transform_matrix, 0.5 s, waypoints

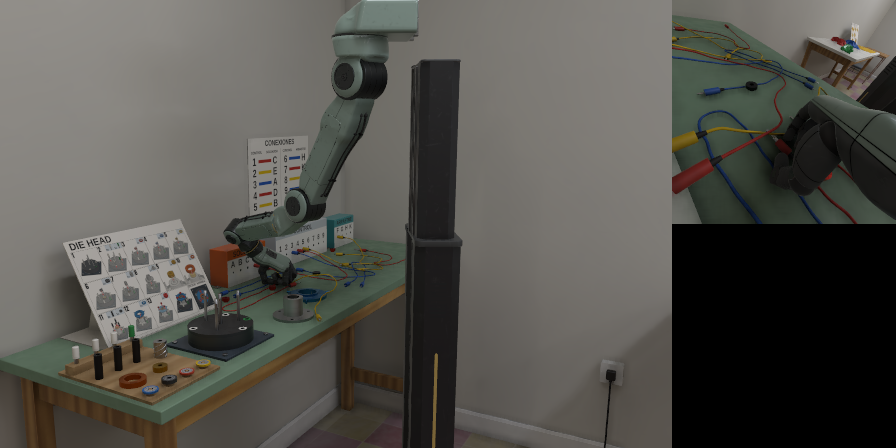R 345 -442 -1, -1 -34 -94, -100 3 0, 13, tips 23 34 129, 24 78 130, 7 52 89, -14 49 79. Base. Camera 132 1633 586, 1 -98 -18, -100 -1 0
matrix: -0.027 -1.000 -0.010 0.345 -0.940 0.029 -0.339 -0.442 0.339 0.000 -0.941 -0.001; gripper: 0.013; thumb: 0.023 0.034 0.129; index: 0.024 0.078 0.130; middle: 0.007 0.052 0.089; ring: -0.014 0.049 0.079
base: 0.000 0.000 0.000

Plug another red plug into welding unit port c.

matrix: -0.028 -1.000 -0.009 0.345 -0.941 0.030 -0.338 -0.442 0.338 -0.002 -0.941 -0.001; gripper: 0.004; thumb: 0.023 0.039 0.129; index: 0.025 0.070 0.131
